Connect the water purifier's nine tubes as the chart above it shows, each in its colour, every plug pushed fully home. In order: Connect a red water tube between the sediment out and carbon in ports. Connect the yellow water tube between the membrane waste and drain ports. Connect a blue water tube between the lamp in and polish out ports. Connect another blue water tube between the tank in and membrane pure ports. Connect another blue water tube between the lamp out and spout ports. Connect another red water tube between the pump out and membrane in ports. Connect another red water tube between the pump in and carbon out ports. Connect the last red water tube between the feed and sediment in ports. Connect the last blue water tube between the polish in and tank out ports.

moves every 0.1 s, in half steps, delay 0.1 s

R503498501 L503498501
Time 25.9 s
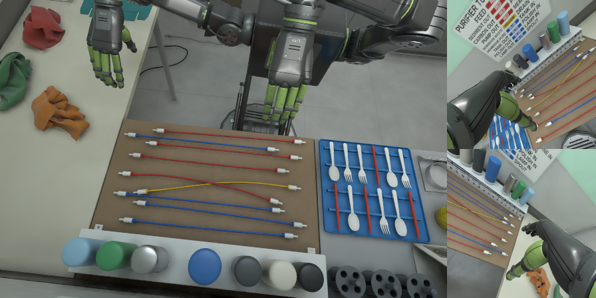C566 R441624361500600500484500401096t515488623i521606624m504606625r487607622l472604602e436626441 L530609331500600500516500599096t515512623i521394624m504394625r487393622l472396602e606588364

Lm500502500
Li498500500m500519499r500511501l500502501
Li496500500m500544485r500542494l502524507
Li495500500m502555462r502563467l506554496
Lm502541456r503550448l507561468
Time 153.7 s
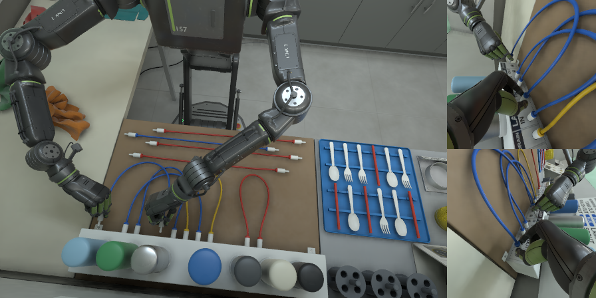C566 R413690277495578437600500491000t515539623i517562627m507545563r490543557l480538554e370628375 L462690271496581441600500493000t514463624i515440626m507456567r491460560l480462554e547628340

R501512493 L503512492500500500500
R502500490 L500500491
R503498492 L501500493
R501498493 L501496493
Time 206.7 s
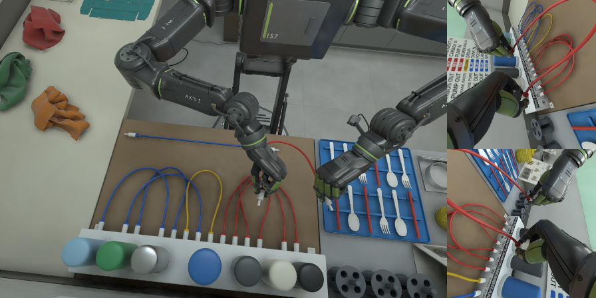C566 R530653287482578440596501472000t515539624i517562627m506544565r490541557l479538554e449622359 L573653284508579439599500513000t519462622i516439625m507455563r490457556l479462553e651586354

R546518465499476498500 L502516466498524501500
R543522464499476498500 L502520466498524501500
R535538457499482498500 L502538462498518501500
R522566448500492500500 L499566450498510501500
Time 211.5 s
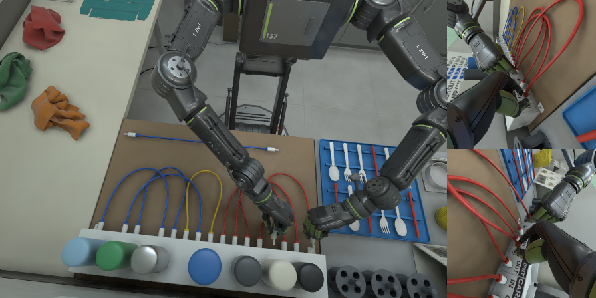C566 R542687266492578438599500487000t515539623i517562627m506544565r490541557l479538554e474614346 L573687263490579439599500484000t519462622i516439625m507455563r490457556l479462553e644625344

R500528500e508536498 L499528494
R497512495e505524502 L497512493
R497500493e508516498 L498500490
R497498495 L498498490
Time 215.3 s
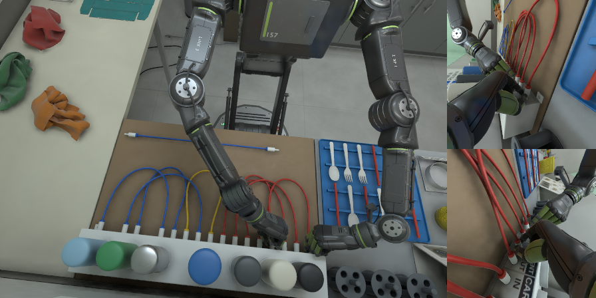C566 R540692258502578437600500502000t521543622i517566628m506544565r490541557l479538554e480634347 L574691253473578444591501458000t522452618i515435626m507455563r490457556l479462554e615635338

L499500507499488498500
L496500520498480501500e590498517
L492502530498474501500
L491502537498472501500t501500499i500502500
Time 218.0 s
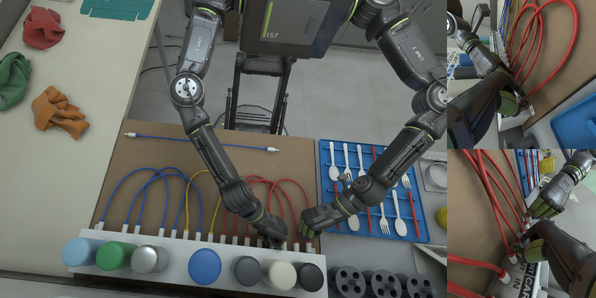C566 R540692257502578437600500502000t521544622i517566628m506544565r490541557l479538554e480634347 L572693263495576436600500493002t515466624i516441626m506456574r490459566l479461559e642627344

Lt500495500i501505500
Lt500495500i500505500
L497498499500502500500t500494499i501506499
L499498494t500492499i501507498
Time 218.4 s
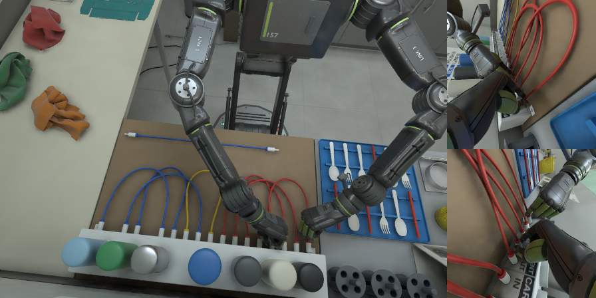C566 R540692257502578437600500502000t521544622i517566628m506544565r490541557l479538554e480634347 L572693263495576436600500493000t515464625i516445626m506456574r490459566l479461559e642627344

L499498489500504500500t500494499i501504499
L500496487500506500500t502480493i503518493m500500498r500500498l500500499
L501494484498504501500t504467484i506533483m500500497r500500497l501500498
L500494482497504499500t505457475i507541473m500500497l501500497
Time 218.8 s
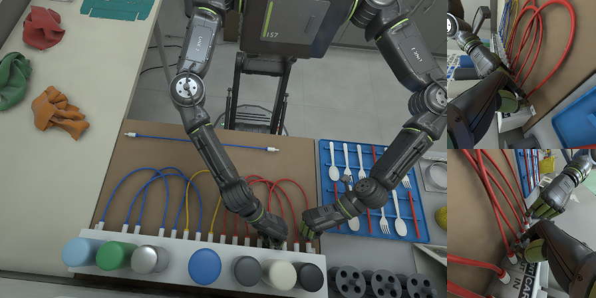C566 R540692258501578437600500502000t521544622i517566628m506544565r490541557l479538554e480634347 L572693263493577437599500489000t517463626i519447626m506456573r490459565l479461559e642630344

L501494478497504499500i506541474m500500497r500500497
L499492474m500500497r500500497l501500497
L499494474m500500497
L499494474t505458477i508540475m500500497r500500497l500499498
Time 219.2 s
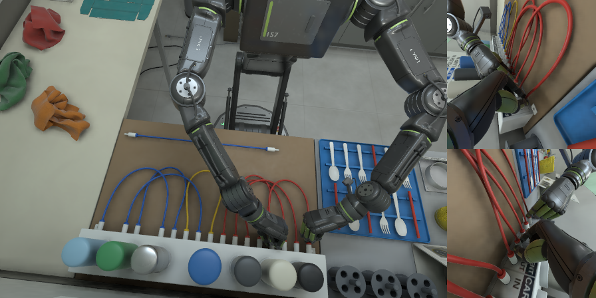C566 R540692258501578437600500502000t521543622i517566628m506544565r490541557l479538554e480634347 L572693261491577437599500486000t516462625i517447626m506456569r490460561l479461555e640632344

L498496472t505457476i508541474m500500497l500500498
Lm500500497r500499497l500499498
Lm500500497r500499497l500499498
Lm500500497
Lm500499498r500499498l500499499
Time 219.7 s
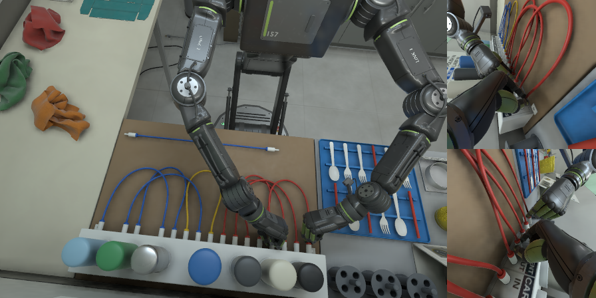C566 R540692258501578437600500502000t521543622i517566628m506544565r490541557l479538554e480634347 L572693261491578437599500486000t516462625i517447626m506456565r490459557l479460552e639632344

Rt499515493i502480494 L500496476t505458477i508540475
R496498497t499505498i500493499 L500498487497500499500t503469485i505530484m500500502r500500501l500500501
R499498507500502500500t500499500i500501500 L500500500499500498500t500491495i500507496m500501507r500501504l500501503e507486501
R499498507t500497500i500502499 L500500500t499507499i498491499r500501508l501502507
R499494507t500495500i500504499 L499494498t499508499i498488499m500500506r500501507l500501504
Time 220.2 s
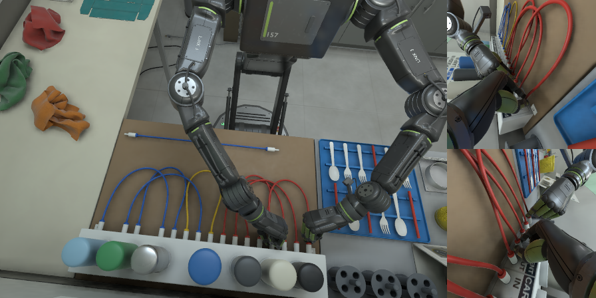C566 R540692258501577437600500501000t521543622i517567628m506544565r490541557l479538554e478633347 L572693262491578438599499486000t516463625i517447626m506456564r490458557l478459552e640630344

R498474510t497490501i499500498m500499504r500500502l500500502 L499472503t499510500i498487500m500500502
R494450516t496491502i499497498m500500506r500501504 L498450514i499493500m500500502r500500502l500500502
R474440534500502500500t496493502i499495499m500500506r500500505 L496440533500498500500t500501500i500499500m500500502
R456444552500504500500t497496501i499496500m500500505l500500502e431440517 L491444546500494500500r500500501
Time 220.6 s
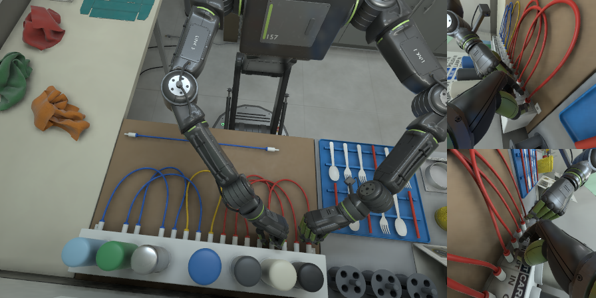C566 R539689258500578437600500501006t519536623i516570626m506543567r490541559l479538555e474629347 L572690261492577437599499486011t515471624i515435625m506456571r490460565l478461557e643626344

R457464545500508500500e448442516 L489464538500490500500m500500502l500500501
R472486529500512500500m500500502r500500502l500500502e474458510 L491484524500488500500
R482498517500512500500t499499500e488468503 L492498515500488500500
R483498515502512499500m500500501r500500502 L493498512500486500500
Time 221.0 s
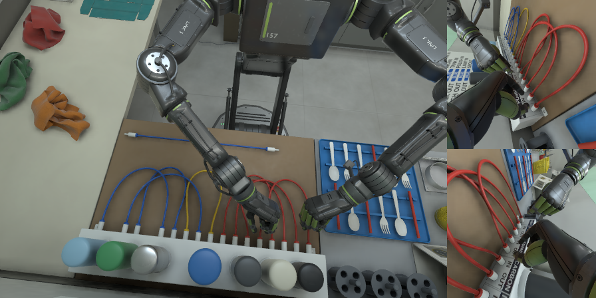C566 R531680267496577436600500495009t516530624i515565626m507543573r490541563l479538558e463616351 L570680269496577436600499493011t515471624i515435625m507457574r490460566l478461559e646613345

R482496517500514500500r500500502l500501501 L494496516502488499500e464432490
R482494522500514500500e497464504 L494496525504490500500e483466497
R484494523502512499500e488488508 L493498528504490500500e505506502
R481498526503514501500 L493496523500484500500e517532503
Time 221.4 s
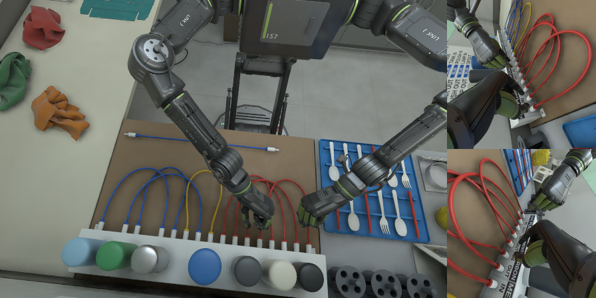C566 R527679270491577437599500485010t515530624i515565626m507543574r490541566l478539559e462607351 L569680272502578437600499501010t515471624i515435625m507456574r490460566l478461559e641601343

R472496531500524500500 L488496526497474499500e525556506
R459496535500532500500 L484494527497468499500
R444494542498538501500 L484494532498462501500
R432494552498544501500 L480494542498456501500
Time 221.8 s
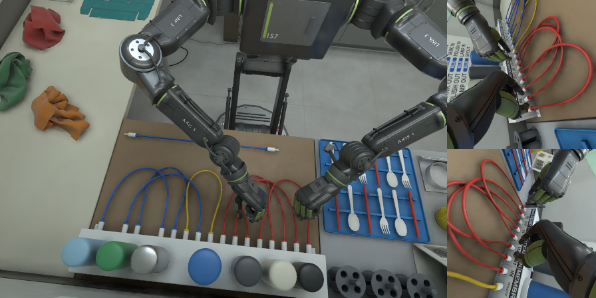C566 R520679276480578441595501469010t515530624i515565626m507543574r490541566l478539559e453613357 L568680277513577438598498519010t515471624i515435625m507456574r490460566l478461559e646612345

R420496560497550499500 L478496552499452498500
R412498566498552501500 L474498557499450498500
R408500567500552500500 L474500557497448499500
R408502567500550500500 L476504558499450498500e428520474
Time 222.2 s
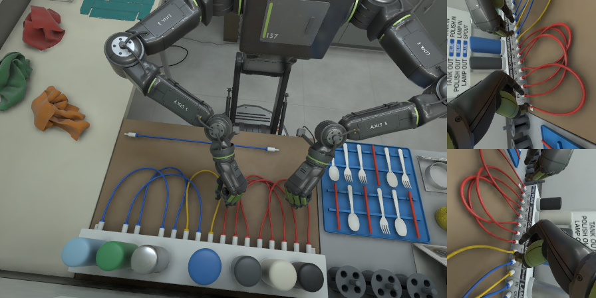C566 R502679289460577450578500437010t515530624i515565626m507543574r490541566l478539559e441621367 L564679287533577446586499552010t515471624i515435625m507456574r490460566l478461559e640621342

R406506568501548502500 L477506559499454498500e418518476
R404508569501546502500 L477506559499454498500e418522481
R406506568501544502500 L479508559501454497500e413512484
R407510570501544502500 L479508559501456497500
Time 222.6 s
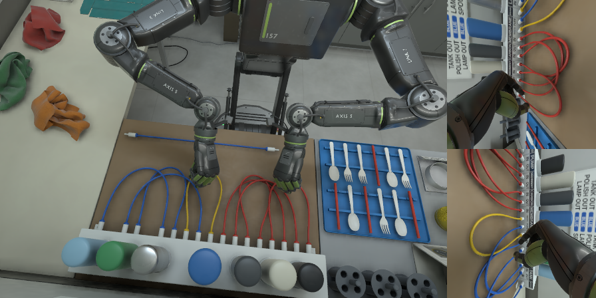C566 R480680304445577467550499414010t515530624i515565626m507543574r490541566l478539559e431623379 L559681300550577460562501579010t515471624i515435625m507456574r490460566l478461559e625626337

R407510570501546502500 L479508559500456496500
R405512571503546501500e475492554 L482512559501456497500
R406512568503542501500 L482514559499458498500e419508502
R407514570501538502500 L483516559501462497500e413462499
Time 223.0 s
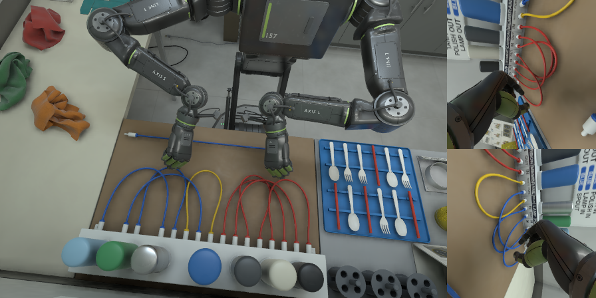C566 R459682320437577488519499402010t515530624i515565626m507543574r490541566l478539559e424623392 L554683313560577479532500595010t515471624i515435625m507456574r490460566l478461559e607631336

R408516572501530502500 L483516559501470497500e419446501
R406520573503522501500 L484516560499478498500e428460507
R413520569502512499500 L485520558500486500500e439478511
R425520562500506500500 L488520550e454492510
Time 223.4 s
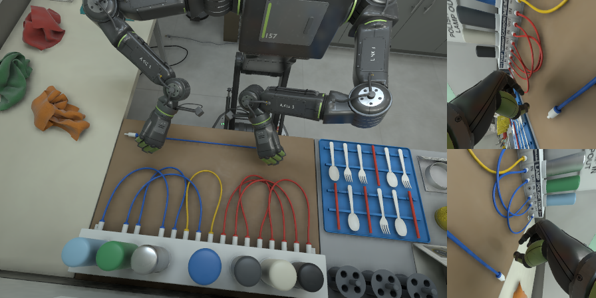C566 R438686336436577503496500400010t515530624i515565626m507543574r490541566l478539559e419620409 L549687327564576493510501599010t515471624i515435625m507456574r490460566l478461559e591624337

R442518550 L493520541e469508510
R461514534 L496514529e477508508
R476510520 L498510519e481502507
R489504510 L500506509e493506503
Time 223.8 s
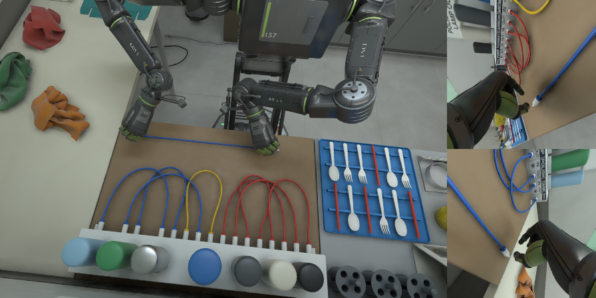C566 R425690346436577505493500400010t515530624i515565626m507543574r490541566l478539559e418617424 L547691335565576494508501600010t515471624i515435625m507456574r490460566l478461559e583623339

Le496504502
hold
hold
hold
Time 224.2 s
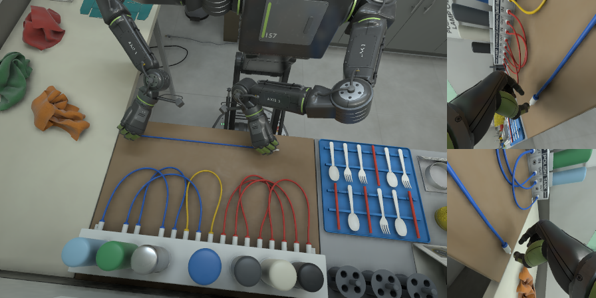C566 R422691348436577505493500400010t515530624i515565626m507543574r490541566l478539559e418616426 L546692337564576495508500600010t515471624i515435625m507456574r490460566l478461559e582624339

hold
R504498500 L504498503
hold
R504496500 L504498503
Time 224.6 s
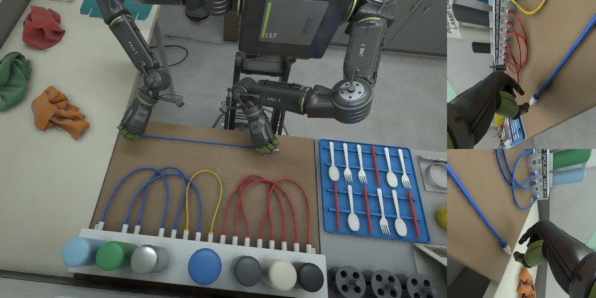C566 R422691348436577505493500400010t515530624i515565626m507543574r490541566l478539559e418616426 L547692337564576495508500600010t515471624i515435625m507456574r490460566l478461559e583624339

hold
hold
R504508505500502500500 L503506505
R506516508500504500500 L503512507
R504518509500504500500 L503512505
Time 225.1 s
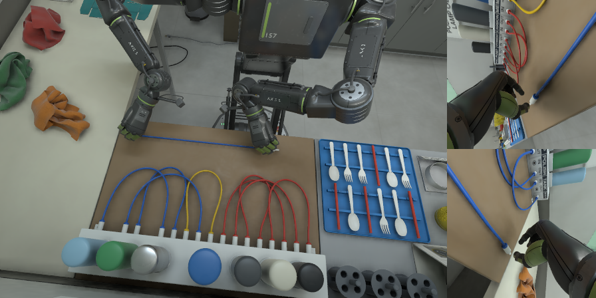C566 R423692348436577505492500400010t515530624i515565626m507543574r490541566l478539559e418617425 L547693337564576495508500600010t515471624i515435625m507456574r490460566l478461559e583624339

R504516509501504502500 L503510505501498502500
R504516505 L503514505
R504518503 L504518503500500500500e502524504
R502518504 L503518501e500524504
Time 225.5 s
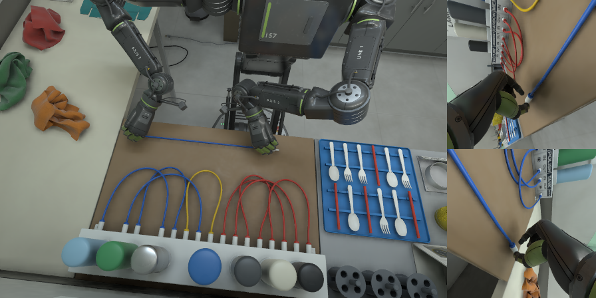C566 R423696349436576507490501401010t515530624i515565626m507543574r490541566l478539559e418618422 L547695338564577496507500600010t515471624i515435625m507456574r490460566l478461559e582627339

R504514503 L501514502e502520504
R503506501 L501506502
hold
Lt500499500
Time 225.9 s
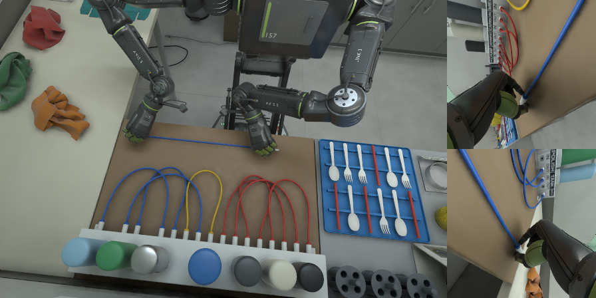C566 R423699349435576507490500401009t515529624i515564626m507543574r490541566l478539559e418619420 L547699338564576495507500600010t515471624i515435625m507456574r490460566l478461559e583631340

Lt501492498i501507498m500500498r500500498l501500499
Rt500505500i501494500 Lt501489497i501510497m500500497r500500497l501499497
L503502501t501489497i501510497m500500497
Ri501493500 Li501508498m500500497r500500497l501500497
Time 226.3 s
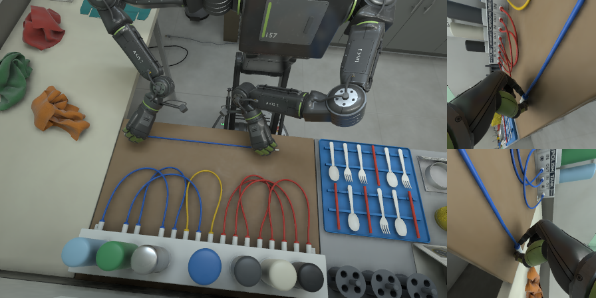C566 R423699349435576507490500401008t515530624i515564626m507543574r490541566l478539559e418619420 L547699338564576495507500600003t515466623i516440624m507456572r490460564l479461558e583631340

Rt500504500i501491499 Lt501491498i501508498m500500497r500500497l500500498
Rt501500500i501491499 L502502504t502488496i502511496m500500497l500500498
Rt501509497i502486495m500500499r500500499 Lt502485495i502514495m500500497r500500497l500500498
Rt502520492i504477490m500500497r500500497l501500497 Lt503483494i503516494m500500497l500499498
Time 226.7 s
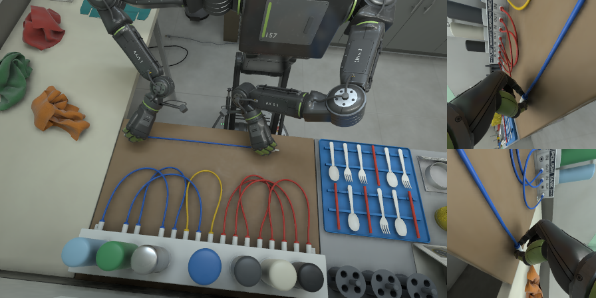C566 R423699349435576506490500401003t515534625i515560627m507543574r490541566l478539559e418619420 L547699338564576495507500600002t515465623i516440624m507456569r491460561l479460555e583631340

Rt503530487i506470485 Lt503480492i504519492m500500497r500499497l500499498
Rm500500497r500500497 Lt503478491i504521491m500500497l500499498
Rm500500497r499500497l501500498
Rm500500497l501500498 Lt503478491i502523490m500499498r499499499l500499499
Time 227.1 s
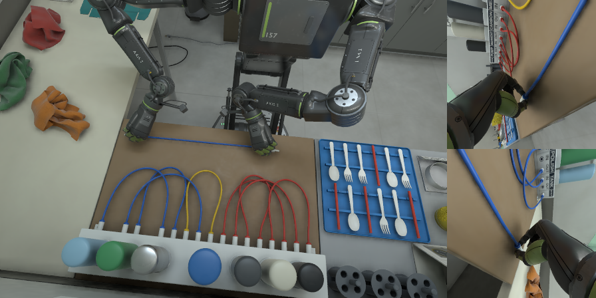C566 R424699349435576506490500401000t515535624i516558626m507543570r491541562l479539556e418619420 L547699338565576495507501600000t515464623i519440624m507456564r491459557l479459552e583631340

Rm500500497r500500497l500500498 Lr499499499
hold
Rm500500497r500501497l500500498
Ri504477491l501499500 Lt505477490r500499499
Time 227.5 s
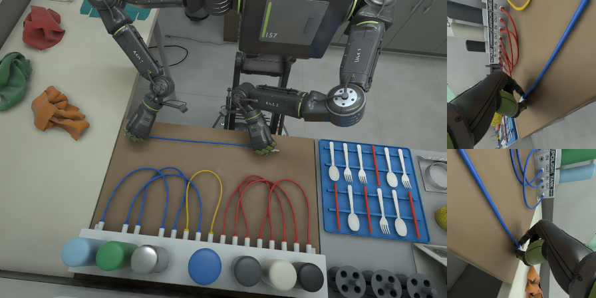C566 R424699349435576506490500401001t515535624i516558626m507544567r490541559l479539554e418619420 L547699338564576495507501600001t514464623i516441624m507455563r490458557l478458551e583631340

Ri504477490
hold
Rt504526488
hold
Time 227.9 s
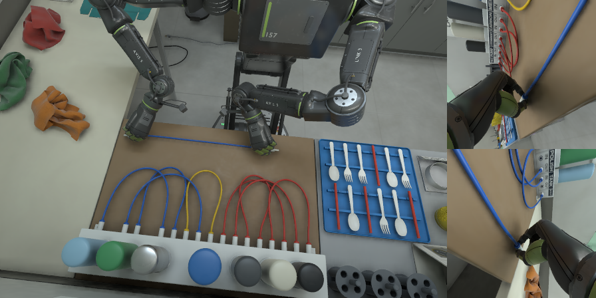C566 R423699349435576506489499401000t514537623i519559627m507543565r490541558l479538554e418619421 L547699338564576495507501600001t515464623i516440624m507455563r490457556l478458551e583631340

Rt506525489i500483494
hold
hold
hold
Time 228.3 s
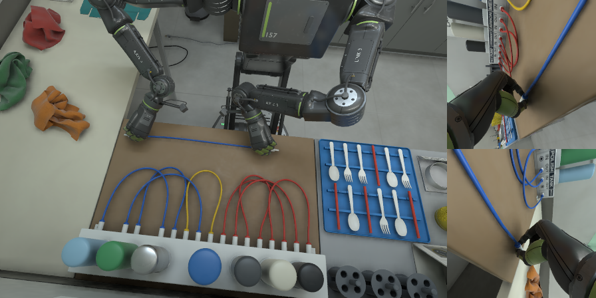C566 R424699349435576506490500401000t514538623i516561627m507543565r490541558l479538554e418619421 L547699338564576495507501600001t515464623i516440624m507455563r490457556l478458551e583631340

hold
Ll501502502
hold
Ll501502502
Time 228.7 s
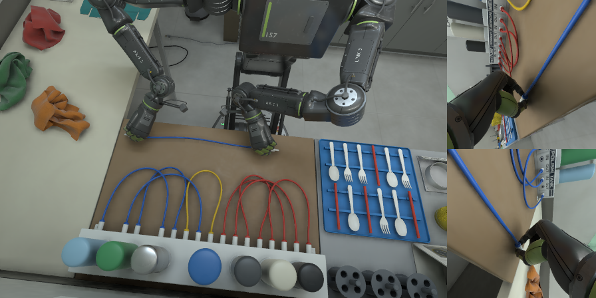C566 R424699349435576506490500401000t515538623i516561627m507543565r490541558l479538554e418619420 L547699338564576495507501600001t515464623i516440624m507455563r490457556l479460552e583631340

Ll501502502
Ll502502502
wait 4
R502480499 L502480499e498480496
R503456496500498500500 L501454497502502499500e497456493
R509436491500486500500 L497438493500512500500e508450489
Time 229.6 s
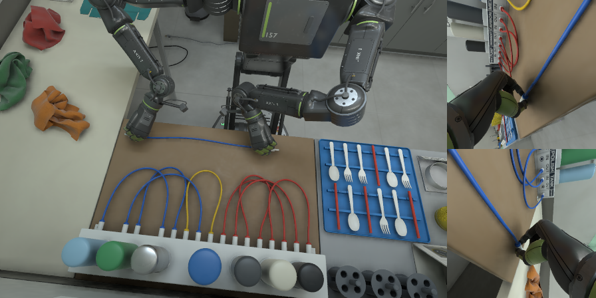C566 R424698349436576507490500401000t515539623i516562627m507543565r490541558l479538554e418619421 L547698338564576495507500600001t515464623i516441624m507455563r490457556l480462554e583629340

R515432491500474500500t503521490i503479493 L497436493501526502500e517458490
R517444490500462500500i503478493 L497446493501540502500e532470487
R516460492502452499500t503520491 L497460495500548500500e539490488
R514466493501448497500i502479493 L497466495500550500500e546500490
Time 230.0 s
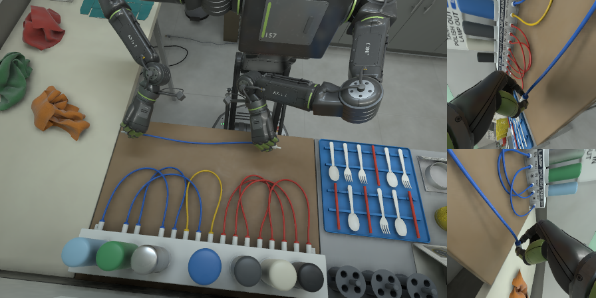C566 R426685346436576495508501400000t516541622i516564627m507543565r490541558l479538554e419615431 L545685336562577484525500597001t515464623i516441624m507455563r490457556l480462554e587620337

R515466491499448498500i502479493 L498468492501550502500e552486489
R516464488499448498500 L499466489501550502500
R520464486502448499500 L499462487501550502500
R522464485502452499500 L499464487501546502500
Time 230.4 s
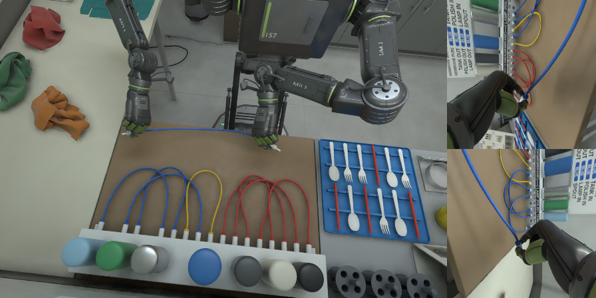C566 R429678343443577472546501411000t516541622i515564627m507543565r490541558l479538554e421610443 L544678332551577462560500580001t515464623i516441624m507455563r490457556l480462554e598616335

R522466485499458498500 L498468486501542502500
R521470484499462498500 L498470486501538502500
R522474485500468500500 L497474488500532500500
R524476484500472500500e501464473 L497476488500528500500
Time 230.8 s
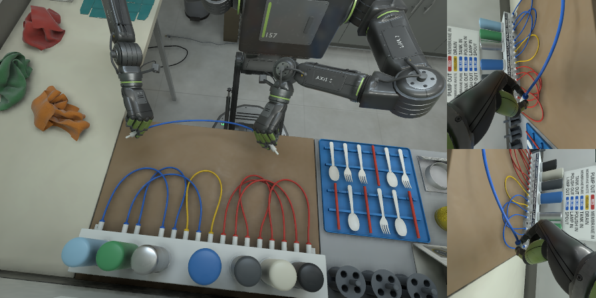C566 R434671339456578455572501431000t517541622i515564627m507543565r490541558l479538554e422602442 L542671329536577448582500557001t516464623i516441624m507455563r490457556l480462554e610608335

R524476484500472500500 L497476488503528501500
R535472477500464500500 L492472482503534501500e549470510
R556464465499454498500 L487466473501544502500e560462516
R574460456501450497500 L482462466501548502500
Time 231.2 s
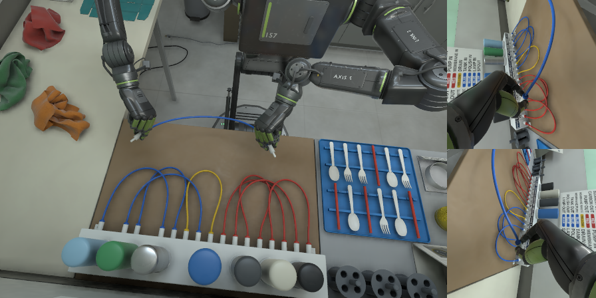C566 R440666334467578446586501449000t517542622i515564627m507543565r490541558l479538554e421599438 L540666325524578442593499536001t516464623i516441624m507455563r490457556l480462554e620602337

R587460450502450499500 L478462462502548504500
R597466448500458500500 L473464457502540504500
R604470444500470500500 L472470455501530502500
R607474445500482500500 L467476458501520502500
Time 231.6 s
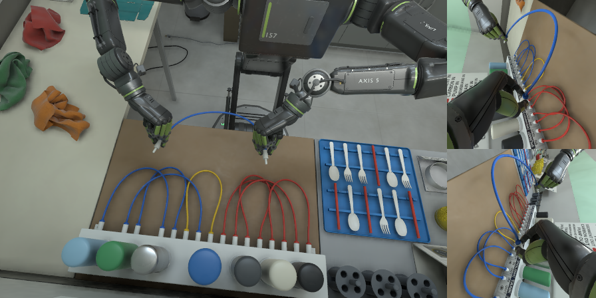C566 R456659324487578439598500480000t517542622i515564627m507543565r490541558l479538554e418613424 L535659317504578438600499506001t516464623i516441624m507455563r490457556l480462554e629595340

R610476448498490501500 L463478460501510502500
R602482454 L468482464
R590484460 L473486471
R569490472499500498500 L481492478e472490498
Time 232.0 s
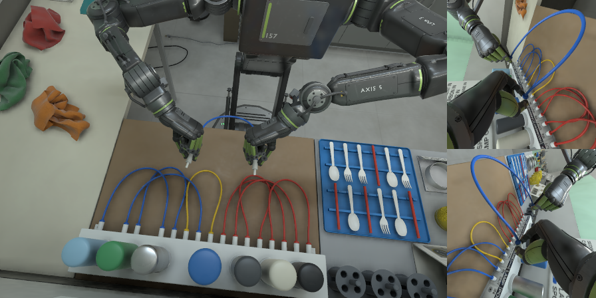C566 R482654311495578438600501492000t517542622i515564627m507543565r490541558l479538554e422627402 L526654307496578438600500493001t516464623i516441624m507455563r490457556l480462554e624590340

R550492483 L487494486
R527494492 L493494494
hold
hold
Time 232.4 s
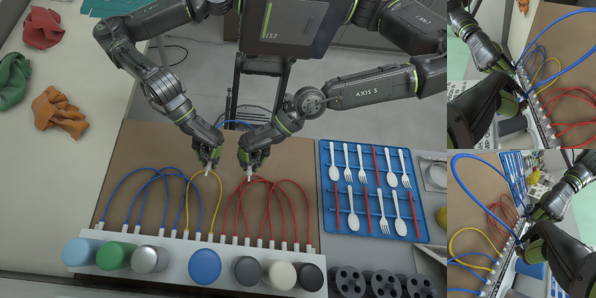C566 R493652306495578438600500493000t517542622i515564627m507543565r490541558l479538554e426630391 L523653303496579438600500493001t516464623i516441624m507455563r490457556l480462554e620588340

hold
hold
hold
R504500503
hold
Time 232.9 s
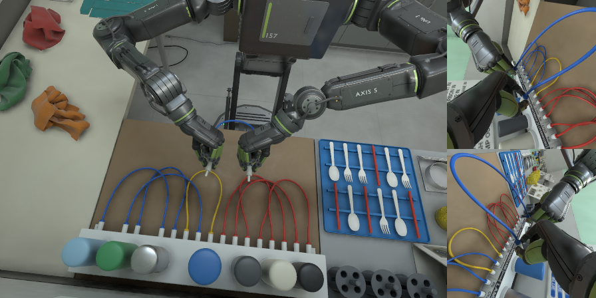C566 R493653306495578438600500492000t517542622i515564627m507543565r490541558l479538554e426630391 L523652303496578438600500493001t516464623i516441624m507455563r490457556l480462554e620588340

hold
hold
B500499500
B501494500
B502485500
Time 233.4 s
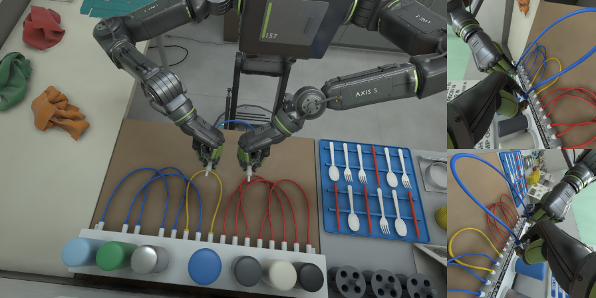C566 R493653306495578438600500492000t517542622i515564627m507543565r490541558l479538554e426630392 L523652303496578438600500493001t516464623i516441624m507455563r490457556l480462554e620588340

B503475501
B504466501
B505458500
B506452500
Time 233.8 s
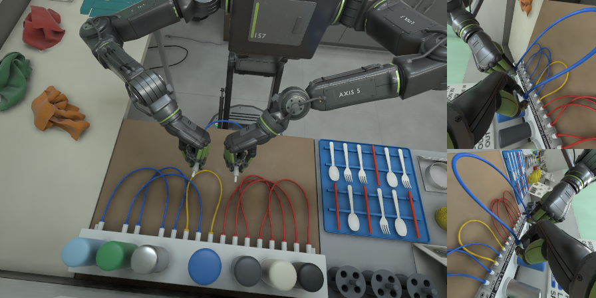C566 R482653305495578438600500493000t517542622i515564627m507543565r490541558l479538554e416630391 L511652302496578438600500493001t516464623i516441624m507455563r490457556l480462554e610588339

B507448501
B507445501
B506444501
B506445501
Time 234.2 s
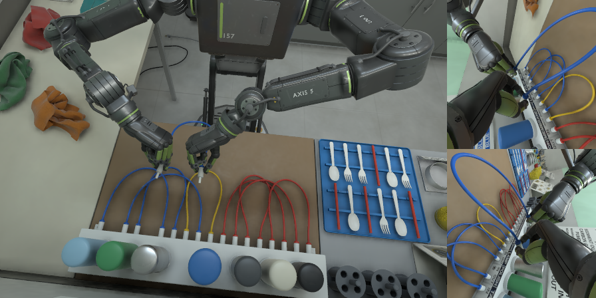C566 R458653304496578438600500493000t517542622i515564627m507543565r490541558l479538554e394630389 L488653301496578438600500493001t516464623i516441624m507455563r490457556l480462554e587588338

R502496504 B507448501
B506453500
B505458500
B504465501
